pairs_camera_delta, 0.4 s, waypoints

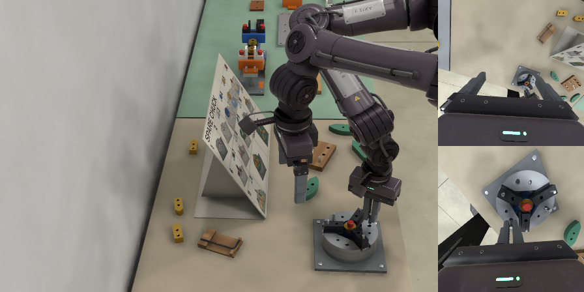R 367 168 1504, 5 79 61, -84 -29 46, 6. L 142 60 1215, 6 79 61, -16 -59 79, 110. Base. Camera 1161, -5 -79 -61

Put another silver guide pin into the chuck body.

R: position x=-1 y=+0 z=+2 grip=-6 | L: position x=+0 y=+0 z=+0 | base forward=+0 left=+0 turn_left=+0.0
